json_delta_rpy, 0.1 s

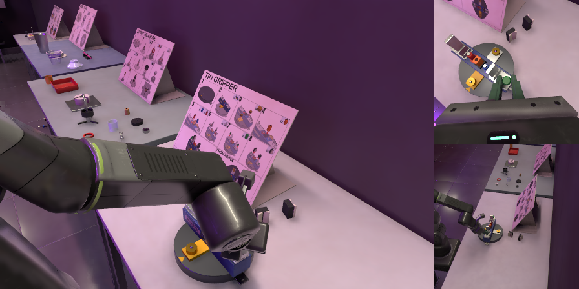R 399 55 116, 47 36 -81, 61 -80 0, 17. Base. Camera 83 -276 613, 53 68 -51, 79 -61 0

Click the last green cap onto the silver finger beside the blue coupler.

{"arm": {"position": {"x": 0.3, "y": 0.9, "z": -5.1}, "grip": 0.00}}
